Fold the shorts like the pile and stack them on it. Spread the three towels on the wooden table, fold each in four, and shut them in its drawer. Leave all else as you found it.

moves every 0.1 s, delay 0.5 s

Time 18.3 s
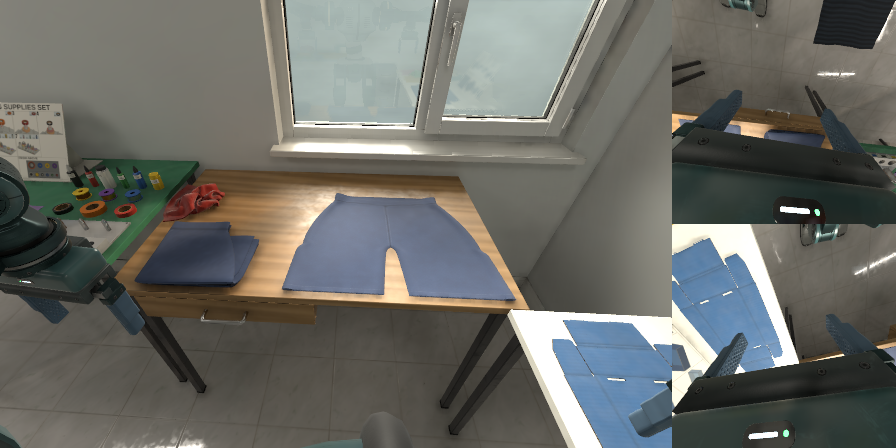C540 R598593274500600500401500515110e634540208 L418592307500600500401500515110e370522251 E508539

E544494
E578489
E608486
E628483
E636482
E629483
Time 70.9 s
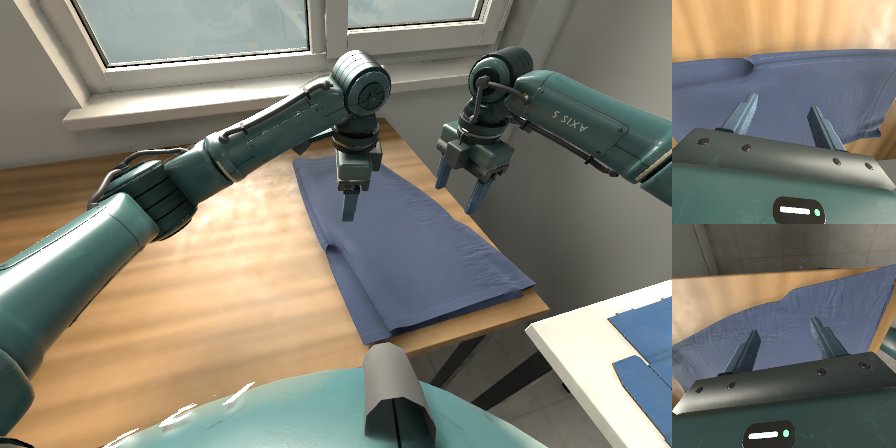C546 R555591354500600500542500409070e597545292 L505590349494599509494491599072e443560318 E509546

R499501501 L500500499499499499500
hold
hold
hold
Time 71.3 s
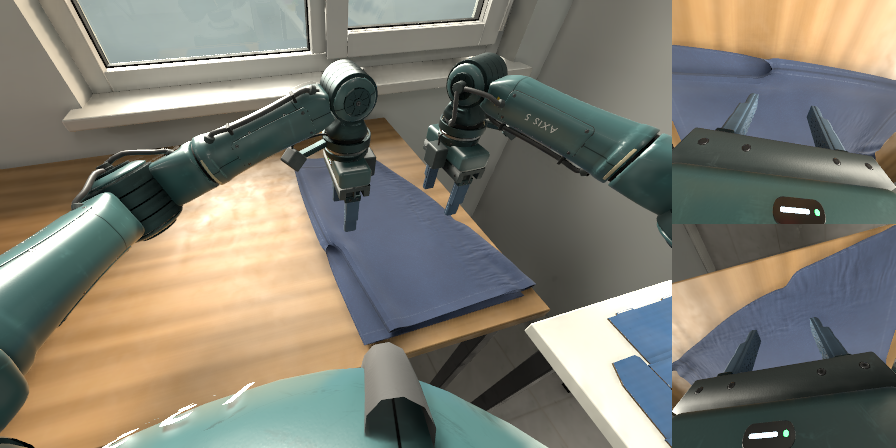C546 R549593357500600500528500404070e592547295 L504593345499600501475498597070e438560317 E509546

hold
R499507500 L501507501e499496501
R498514500 L502514501e497495501
R498516499 L502516501e497495501
R497515500501501500500 L503515501e498495501
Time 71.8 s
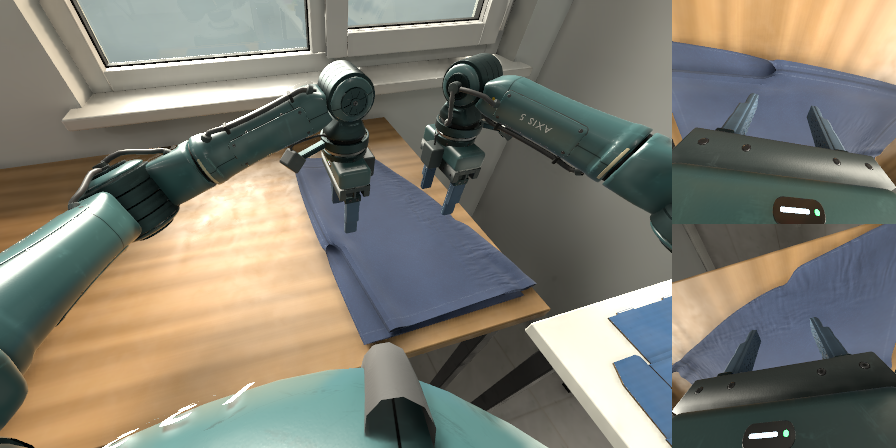C546 R548593357500600500527500404070e591547295 L504593344500600500473500596070e437560317 E509546

R497515500 L503515501e500497501
R498515500 L502515501e500504499
R499509500 L501509500
hold
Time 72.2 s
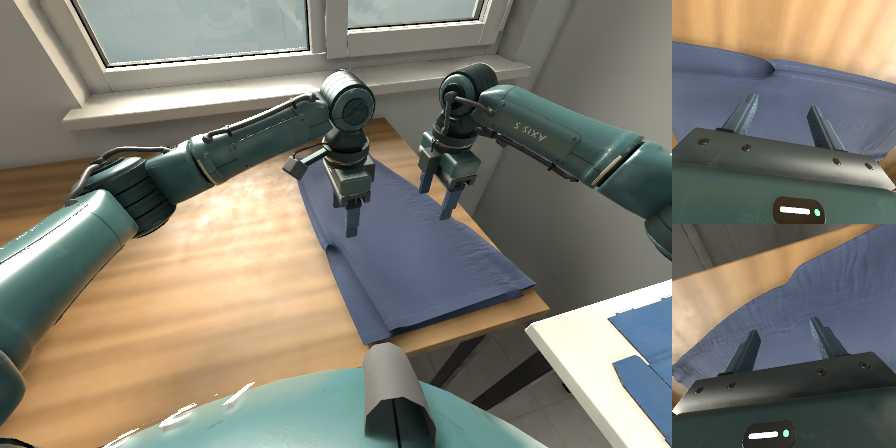C546 R548597357500600500527500404070e590548295 L505597345500600500473500596070e437559318 E509546

hold
hold
hold
R500502500 L500502500
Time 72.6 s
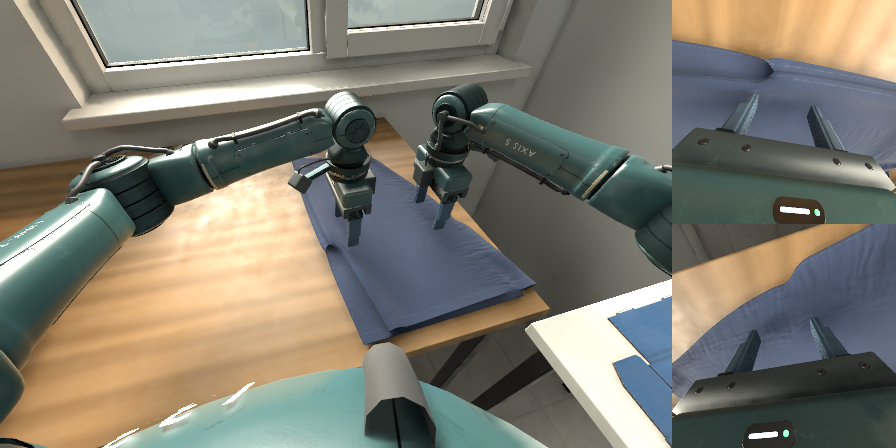C546 R547603357500600500526500403070e590551295 L505604345500600500473500596070e436558318 E509546

R500504500 L500504500
R500505500 L500505501
R500504500 L500505501
R500504500 L500505500
R500504500 L500505499
R500504500 L500506500
